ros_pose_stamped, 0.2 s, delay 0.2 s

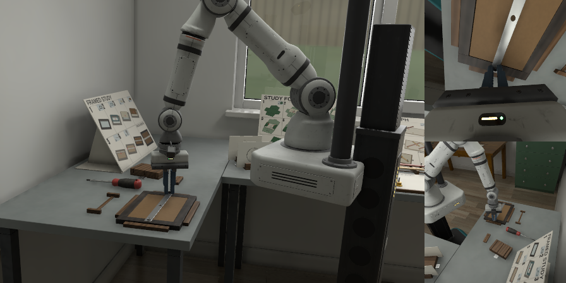R 401 260 30, -1 -1 -100, 71 70 -1, 8. Base. Camera -292 1182 450, 50 -84 -22, -85 -52 5
pose: {position: {x: 0.4011, y: 0.2604, z: 0.0297}, orientation: {x: -0.386, y: -0.922, z: 0.005, w: 0.003}}
gripper: {position: 0.0081}
base: {forward: 0.0000, left: 0.0000, turn_left: 0.000}

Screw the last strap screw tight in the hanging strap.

pose: {position: {x: 0.4012, y: 0.2605, z: 0.0294}, orientation: {x: -0.775, y: -0.632, z: 0.002, w: -0.002}}
gripper: {position: 0.0000}
